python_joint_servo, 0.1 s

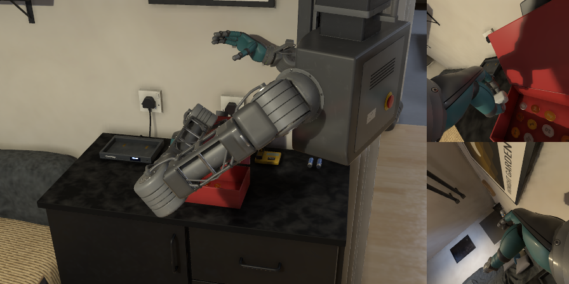R joints -6 35 3 133 -86 18 -157, 473 -160 435, 27 96 4, 85 -26 45, 93, tips 15 -7 124, 21 100 126, 4 101 125, -12 101 122. L joints 45 36 -71 114 21 -69 55, 491 34 115, 8 -3 -100, -94 34 -8, 25, tips 16 -28 124, 21 -68 125, 4 -68 124, -13 -67 121. Torso joints 645. Base. Camera -495 1171 948, 54 -70 -46, -80 -60 -3
right.servo_j([-0.104, 0.612, 0.044, 2.322, -1.501, 0.319, -2.737])
right.gripper.move(0.093)
right.move_thumb(0.015, -0.007, 0.124)
right.move_index(0.021, 0.100, 0.126)
right.move_middle(0.004, 0.101, 0.125)
right.move_ring(-0.012, 0.101, 0.122)
left.servo_j([0.785, 0.624, -1.240, 1.998, 0.358, -1.209, 0.968])
left.gripper.move(0.025)
left.move_thumb(0.016, -0.028, 0.124)
left.move_index(0.021, -0.068, 0.125)
left.move_middle(0.004, -0.068, 0.124)
left.move_ring(-0.013, -0.067, 0.121)
torso.move(0.645)
base.move(0.000, 0.000, 0.000)

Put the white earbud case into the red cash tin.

right.servo_j([-0.105, 0.611, 0.045, 2.322, -1.502, 0.318, -2.736])
right.gripper.move(0.092)
right.move_index(0.021, 0.100, 0.125)
right.move_ring(-0.013, 0.101, 0.122)
left.servo_j([0.725, 0.642, -1.275, 2.106, 0.290, -1.248, 0.995])
left.gripper.move(0.011)
left.move_thumb(0.016, -0.042, 0.120)
left.move_index(0.020, -0.059, 0.123)
left.move_middle(0.004, -0.065, 0.123)
left.move_ring(-0.013, -0.065, 0.121)
